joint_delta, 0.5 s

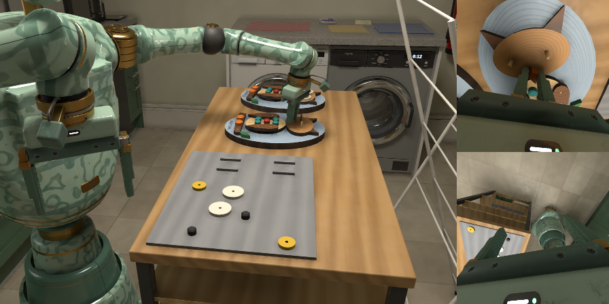R joints 128 52 -103 99 -112 121 -135, 480 -284 268, 1 0 -100, -65 -76 0, 110. L joints 86 72 -86 64 123 -107 21, 451 596 52, -12 1 -99, -9 -100 0, 18. Torso joints 305. Base. Camera 912 -631 594, -44 77 -45, 87 49 -2

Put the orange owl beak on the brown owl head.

R500497500497500501500500 L487494499490494518487482 B500500500
